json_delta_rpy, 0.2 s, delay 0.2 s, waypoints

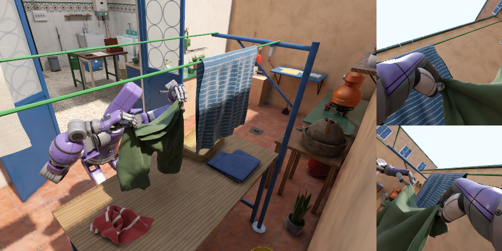R 524 -123 506, 35 74 -58, 24 52 82, 0, tips 15 49 120, 21 59 126, 2 55 125, -12 51 122. L 525 181 527, 76 -45 -47, -41 24 -88, 0, tips 18 -45 121, 21 -59 126, 5 -53 124, -13 -51 121. Base. Camera 1250 -602 995, -56 66 -50, 75 66 4

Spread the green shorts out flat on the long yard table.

{"right": {"position": {"x": -0.3, "y": -0.5, "z": -0.3}, "thumb": {"thumb_x": 5.4, "thumb_y": 26.5, "thumb_z": -16.3}, "index": {"index_x": -1.3, "index_y": -27.0, "index_z": -12.9}, "middle": {"middle_x": 2.4, "middle_y": -11.4, "middle_z": -5.9}, "ring": {"ring_x": 0.0, "ring_y": 0.8, "ring_z": 0.0}}, "left": {"position": {"x": 0.1, "y": 0.6, "z": -0.2}, "rotation": {"roll": 0.3, "pitch": 0.4, "yaw": 0.3}, "thumb": {"thumb_x": 2.9, "thumb_y": -29.5, "thumb_z": -18.1}, "index": {"index_x": -1.2, "index_y": 25.7, "index_z": -12.6}, "middle": {"middle_x": -0.1, "middle_y": 9.1, "middle_z": -5.0}, "ring": {"ring_x": 0.0, "ring_y": 0.1, "ring_z": 0.0}}, "base": {"forward": 0.0, "left": 0.3, "turn_left": 0.0}}
